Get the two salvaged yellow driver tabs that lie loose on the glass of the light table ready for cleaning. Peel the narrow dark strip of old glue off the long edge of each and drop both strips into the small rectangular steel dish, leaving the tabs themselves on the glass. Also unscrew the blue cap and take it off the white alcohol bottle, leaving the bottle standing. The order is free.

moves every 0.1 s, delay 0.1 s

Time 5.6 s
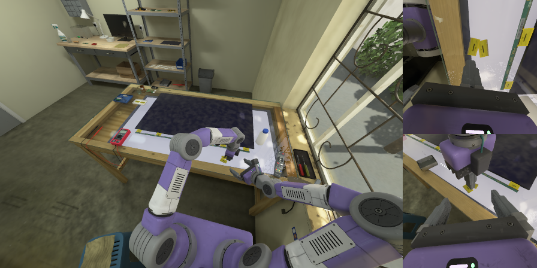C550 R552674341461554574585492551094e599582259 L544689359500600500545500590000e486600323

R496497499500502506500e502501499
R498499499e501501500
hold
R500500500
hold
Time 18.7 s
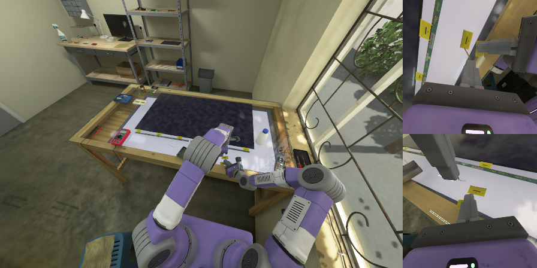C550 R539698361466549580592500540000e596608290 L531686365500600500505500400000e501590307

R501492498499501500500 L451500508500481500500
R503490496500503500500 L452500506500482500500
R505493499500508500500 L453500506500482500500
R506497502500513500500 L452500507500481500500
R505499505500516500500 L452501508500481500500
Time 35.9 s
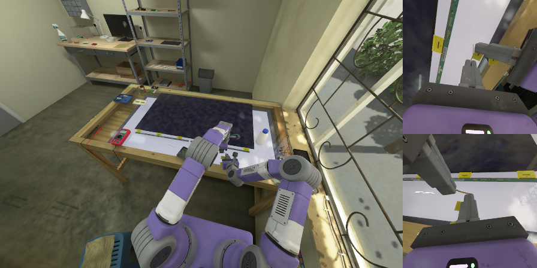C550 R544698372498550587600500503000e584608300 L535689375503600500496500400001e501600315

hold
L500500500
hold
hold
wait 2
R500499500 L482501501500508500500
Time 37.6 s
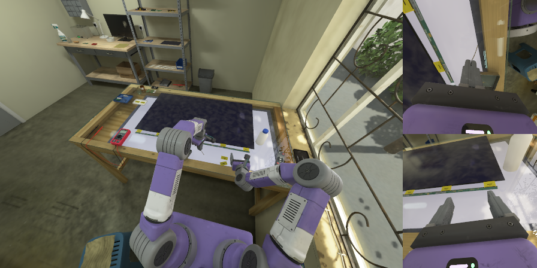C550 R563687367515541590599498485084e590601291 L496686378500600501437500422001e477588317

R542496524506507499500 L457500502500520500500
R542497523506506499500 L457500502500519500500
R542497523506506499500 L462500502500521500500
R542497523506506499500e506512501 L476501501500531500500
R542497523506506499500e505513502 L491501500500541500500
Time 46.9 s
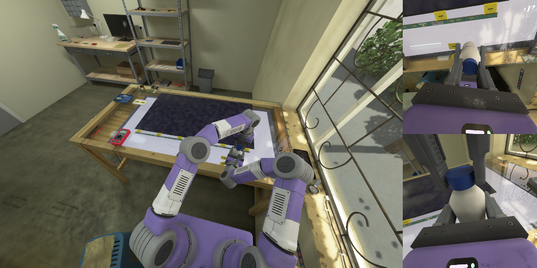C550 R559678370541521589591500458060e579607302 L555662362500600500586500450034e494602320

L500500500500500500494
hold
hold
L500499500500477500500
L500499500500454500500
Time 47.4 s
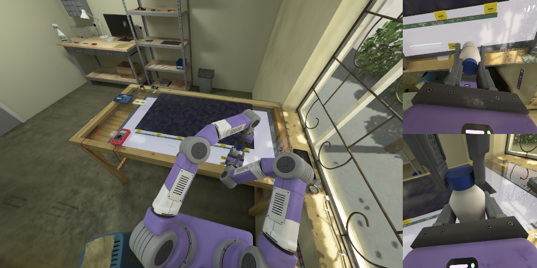C550 R559678370540521589591500459060e579607302 L555662362500600500588500452034e494602320

R502499499500503500500 L501499500500443499500
L500499500500441500500e501498498
R500500500500503500500 L499499501500442500500
L499500501500443500500
L500500500500444500500
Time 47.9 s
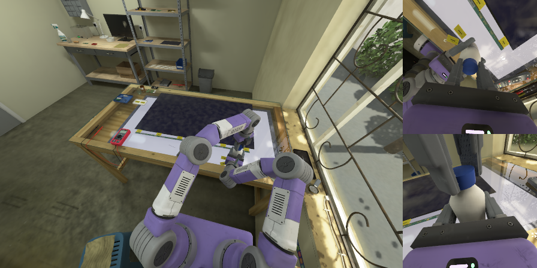C550 R559678370542521588590500457060e578607302 L556662362500600500587500550034e495600319

L500499499500444500500
L500499500500444500500
L499500500500444501500
L500500500500444501500
L500499500500444500500
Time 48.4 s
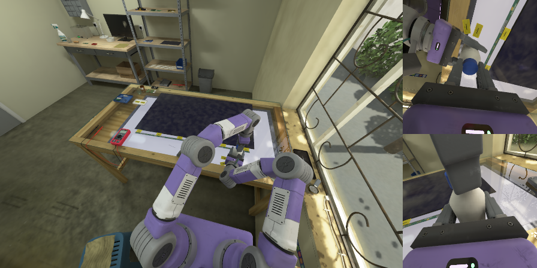C550 R559678370542521588590500457060e578607302 L556662362500600500501500600034e497598316

R500499500 L499499500500443500500
L499499500500443500500
L500500500500444500500
L500500500499444500500
L500500500499444500500
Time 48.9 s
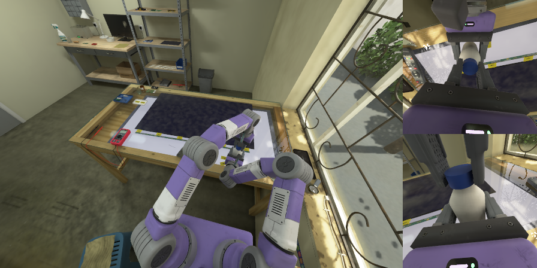C550 R559678370542521588590500457060e578607302 L555662363500600500414500551034e499596313

L500500500500444500500
L500499499500444500500
L500499499500444500500
R500500500500499501500 L500500500499444500500
R500500500 L500500500499444500500
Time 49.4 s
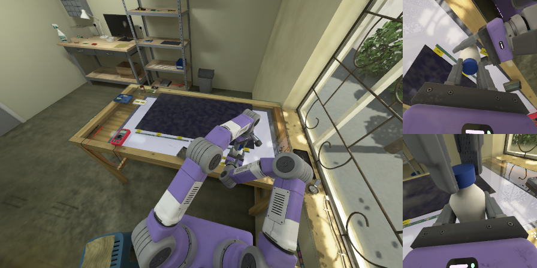C550 R559678370542521588590500457060e578607302 L555661362500600500412500452034e503595310

L500500500500444500500
L500500499500444500500
L499500500500443500500
L499500500500443500500
L500500500500444500500
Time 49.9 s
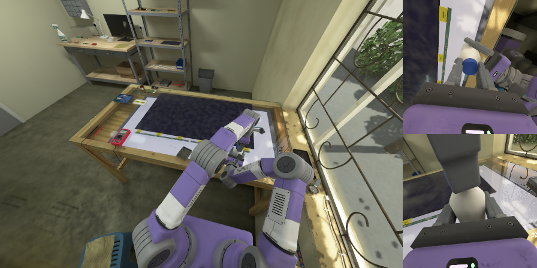C550 R559678370541521589591500458060e579607302 L555661362500600500497500400034e506595307

L500499500500448500500
L500497500500467500500
L500495500
hold
hold
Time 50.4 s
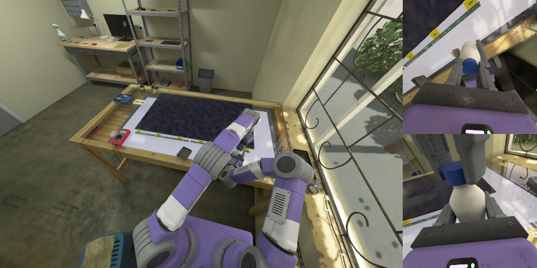C550 R559678370541521589591500458060e579606302 L556660362500600500554500416034e508595304

hold
L500497500
L499494500
L499490500
R502500502 L497488501
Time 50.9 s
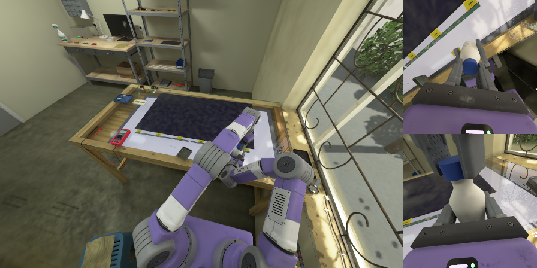C550 R559678370541521589591500458060e579606302 L555658362500600500554500416034e508594304

R515500512500499500500 L484491507500503500500
R530499522 L469497513500506500500
R537499527500499500500 L462504516500508500500
R537499528500499500500 L462510515500509501500
R538499527500498500500 L467522513500508501500
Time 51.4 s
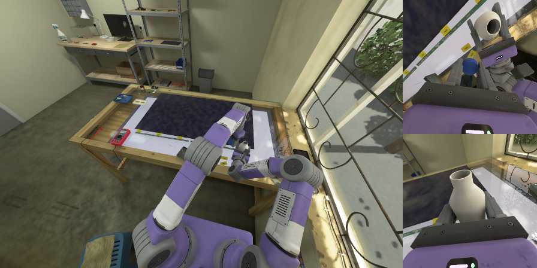C550 R571678379540521589591500459060e584606299 L543657368500600500546500411034e502590306

R538498527 L474533510500508500500
R538499528 L479540508500508500500
R538499528500499500500e507506498 L482542508500508500500
R537499528500498500500 L483543507500509500500
R537499528 L482543507501509500500
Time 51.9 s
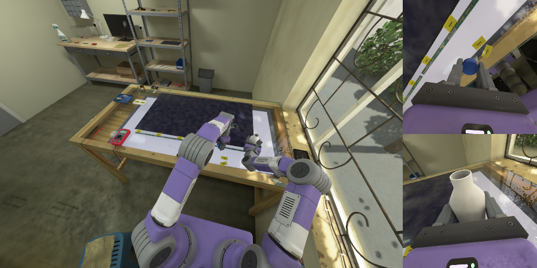C550 R592677394538521590592500461060e590608296 L530676373500600499532500405034e496591311

R538499527500499500500 L483541507501508500500
R537500526500499500500 L486540506500508500500e493516515
R531505523500499500500 L491534504500508500500
R524511519500499500500 L496527502500508500500
R513517511500499500500 L499518500
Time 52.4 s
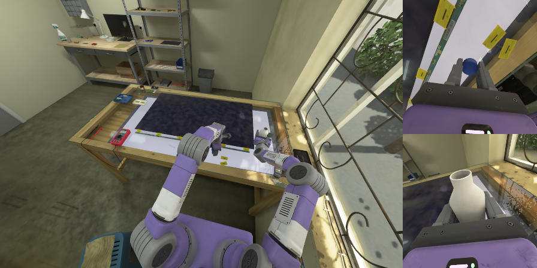C550 R610679407536521591593500463060e593616296 L523696376500600500516500401034e494599318

R505520503 L500511499500501500518
R500517500 L500504500
R499509500
R499503500
R499501500500500500524
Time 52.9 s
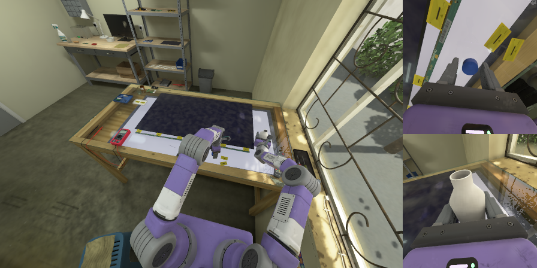C550 R613686409536521591593500463060e594625298 L523700376500600500514500401052e494602320

hold
hold
hold
hold
hold
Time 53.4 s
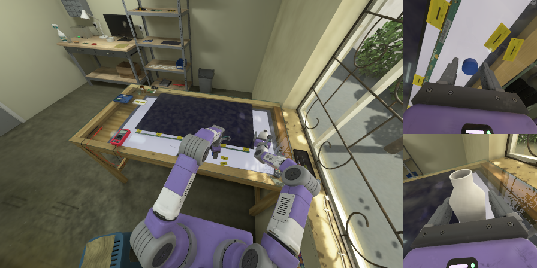C550 R613686409536521591593500463084e594625298 L523700376500600500514500401052e494602320

hold
hold
R496499487 L500486500
R491498474 L499472499
R488495468e507478488 L497463494
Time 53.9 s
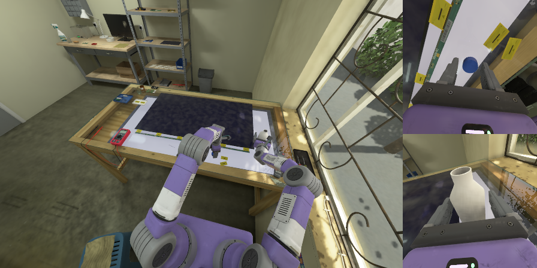C550 R611686405536521591593500463084e595624297 L523696376500600500514500401052e494600319

R488495468e505479489 L495463489
R488493467e505477487 L493462486
R487489465 L492464484
R486485463 L494477488
R487485465
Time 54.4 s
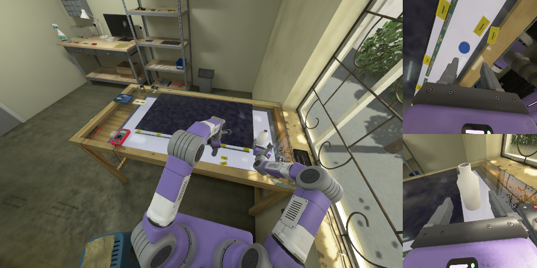C550 R604682387536521591593500463084e598612291 L519677370500600500514500401052e489586311

R492491479
hold
hold
hold
hold
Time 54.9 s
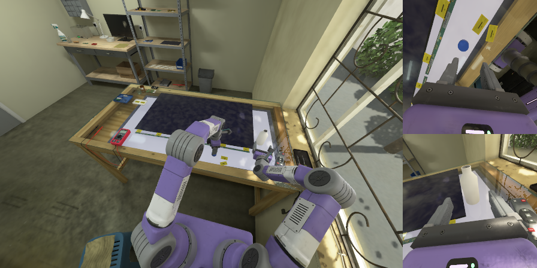C550 R601679380536521591593500463084e599606286 L519677369500600500514500401052e488585310

hold
hold
hold
hold
hold
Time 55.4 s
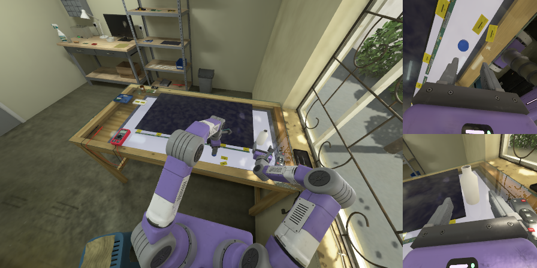C550 R601679380536521591593500463084e599606286 L519677369500600500514500401052e488585310

hold
hold
hold
hold
hold
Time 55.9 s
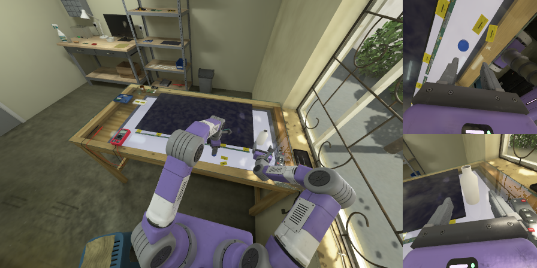C550 R601679380536521591593500463084e599606286 L519677369500600500514500401052e488585310

done
